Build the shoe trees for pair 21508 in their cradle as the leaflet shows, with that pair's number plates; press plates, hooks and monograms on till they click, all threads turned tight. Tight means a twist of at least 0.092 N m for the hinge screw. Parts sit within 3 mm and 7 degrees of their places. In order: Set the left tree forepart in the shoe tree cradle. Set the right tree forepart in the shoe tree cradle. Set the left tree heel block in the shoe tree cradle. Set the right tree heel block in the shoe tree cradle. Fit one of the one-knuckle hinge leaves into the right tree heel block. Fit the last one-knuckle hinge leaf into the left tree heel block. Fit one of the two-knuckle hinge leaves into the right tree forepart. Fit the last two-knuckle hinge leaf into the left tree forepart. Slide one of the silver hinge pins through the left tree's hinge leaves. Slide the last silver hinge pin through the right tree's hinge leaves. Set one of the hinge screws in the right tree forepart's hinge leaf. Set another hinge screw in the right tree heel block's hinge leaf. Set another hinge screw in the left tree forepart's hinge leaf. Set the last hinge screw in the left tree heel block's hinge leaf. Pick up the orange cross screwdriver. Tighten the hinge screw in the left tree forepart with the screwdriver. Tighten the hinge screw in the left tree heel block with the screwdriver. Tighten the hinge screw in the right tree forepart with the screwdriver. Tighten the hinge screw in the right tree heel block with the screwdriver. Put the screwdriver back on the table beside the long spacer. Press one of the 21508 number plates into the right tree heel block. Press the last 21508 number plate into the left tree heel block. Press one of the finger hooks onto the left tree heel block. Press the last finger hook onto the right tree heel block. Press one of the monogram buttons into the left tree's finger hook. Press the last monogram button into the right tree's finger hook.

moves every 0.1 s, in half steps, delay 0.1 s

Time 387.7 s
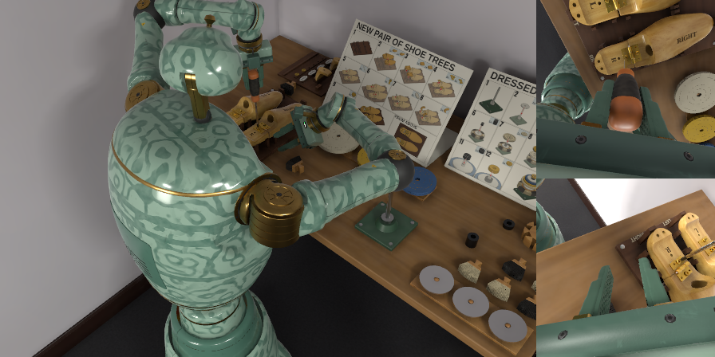C545 R491757542423562513472448581033e557715467 L475728570500600500594500535029e407680592

L499498499500384500500
L499498499500384500500
L499498499500386500500
L500498500500384500500
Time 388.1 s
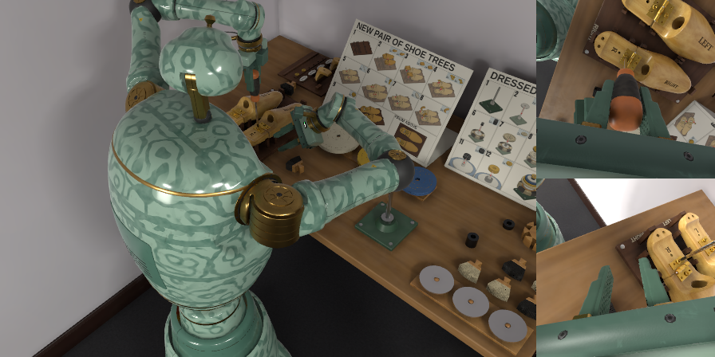C545 R491757542423562513472448581033e557715467 L475728570499600500535500594029e406673590

L500498500500384500500
L500498500500386500500
L500500497499392499500e499492496
L500506497499432499500
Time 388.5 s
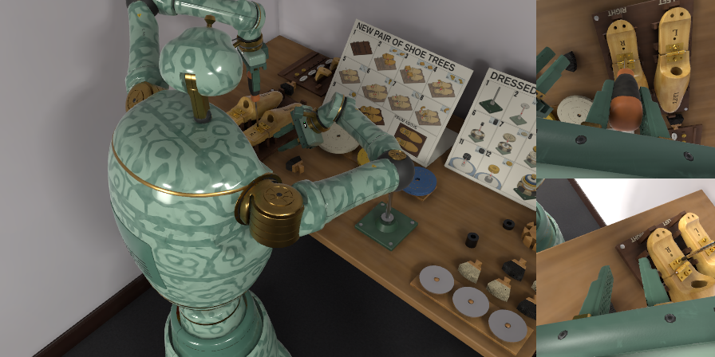C545 R491757542423562513472448581033e557715467 L475728570499600500453500588029e405667587

L499514499500474500500e501520510
hold
L499504499500500500500
hold
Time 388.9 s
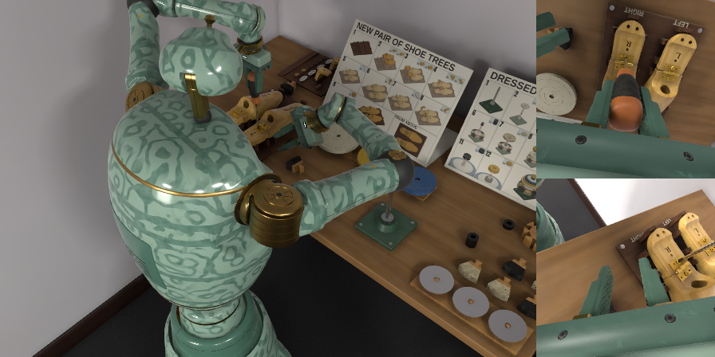C545 R491757542423562513472448581033e557715467 L475730570500600500429500570029e405670588

hold
L500502500
L500502500500512500500
L500502500500534500500
L499502499500550500500
